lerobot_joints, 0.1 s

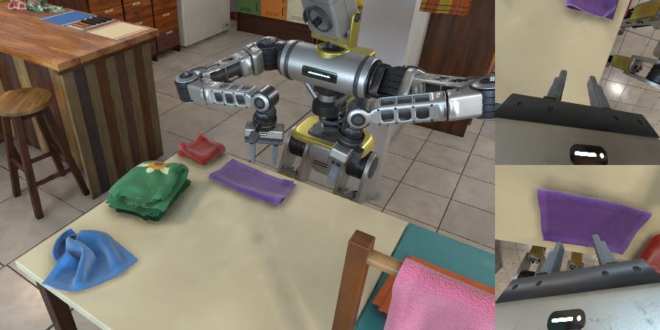R joints 77 27 -81 123 -97 99 67, 313 -58 941, -3 -1 -100, 46 -89 0, 54. L joints 124 59 -124 137 -79 65 -16, 307 174 974, 2 -18 -98, -100 -6 -1, 40. Torso joints 413. Base. Camera 1223 538 1659, -67 -48 -56, -59 81 1
{"right_j1.pos": 77.1, "right_j2.pos": 27.4, "right_j3.pos": -81.1, "right_j4.pos": 122.6, "right_j5.pos": -96.6, "right_j6.pos": 99.1, "right_j7.pos": 66.8, "right_grip.pos": 49, "left_j1.pos": 123.7, "left_j2.pos": 59.3, "left_j3.pos": -124.0, "left_j4.pos": 136.6, "left_j5.pos": -78.8, "left_j6.pos": 65.0, "left_j7.pos": -16.2, "left_grip.pos": 37, "t1.pos": 413.3, "forward.pos": 0.0, "left.pos": 0.0, "turn_left.pos": 0.0}

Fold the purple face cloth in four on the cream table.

{"right_j1.pos": 76.8, "right_j2.pos": 21.9, "right_j3.pos": -81.4, "right_j4.pos": 118.5, "right_j5.pos": -97.1, "right_j6.pos": 99.5, "right_j7.pos": 76.7, "right_grip.pos": 49, "left_j1.pos": 125.3, "left_j2.pos": 62.1, "left_j3.pos": -124.0, "left_j4.pos": 134.0, "left_j5.pos": -76.7, "left_j6.pos": 69.9, "left_j7.pos": -21.1, "left_grip.pos": 37, "t1.pos": 413.9, "forward.pos": -0.1, "left.pos": 0.0, "turn_left.pos": 0.0}
